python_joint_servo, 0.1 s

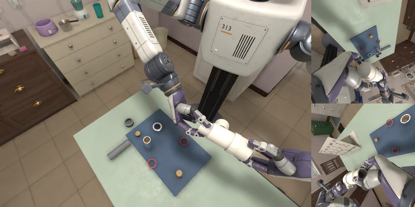R joints 126 32 -133 117 163 -6 95, 493 52 1121, 0 100 -2, 40 -1 -92, 28, tips 32 24 124, 22 69 125, 5 65 124, -10 43 56, -22 42 51. L joints 49 59 -33 106 117 -82 130, 490 170 1121, 0 -100 0, 1 0 100, 73, tips 17 -2 124, 24 -92 125, 6 -88 125, -10 -41 58, -22 -40 53. Torso joints 709. Base. Camera 720 55 1529, -44 -35 -83, -57 82 -4
right.servo_j([2.207, 0.555, -2.325, 2.049, 2.851, -0.096, 1.665])
right.gripper.move(0.028)
right.move_thumb(0.032, 0.024, 0.124)
right.move_index(0.022, 0.069, 0.125)
right.move_middle(0.005, 0.065, 0.124)
right.move_ring(-0.010, 0.043, 0.056)
right.move_little(-0.022, 0.042, 0.051)
left.servo_j([0.855, 1.023, -0.570, 1.843, 2.051, -1.429, 2.270])
left.gripper.move(0.073)
left.move_thumb(0.017, -0.002, 0.124)
left.move_index(0.024, -0.092, 0.125)
left.move_middle(0.006, -0.088, 0.125)
left.move_ring(-0.010, -0.041, 0.058)
left.move_little(-0.022, -0.040, 0.053)
torso.move(0.709)
base.move(0.000, 0.000, 0.000)

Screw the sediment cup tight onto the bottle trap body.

right.servo_j([2.206, 0.556, -2.323, 2.049, 2.851, -0.096, 1.664])
right.gripper.move(0.016)
right.move_thumb(0.019, 0.050, 0.116)
right.move_index(0.021, 0.052, 0.120)
right.move_middle(0.006, 0.058, 0.121)
right.move_ring(-0.010, 0.042, 0.056)
right.move_little(-0.021, 0.042, 0.051)
left.servo_j([0.854, 1.024, -0.570, 1.844, 2.050, -1.428, 2.269])
left.gripper.move(0.077)
left.move_thumb(0.016, 0.000, 0.124)
left.move_index(0.024, -0.093, 0.125)
left.move_middle(0.006, -0.092, 0.125)
left.move_ring(-0.010, -0.041, 0.064)
left.move_little(-0.021, -0.040, 0.058)
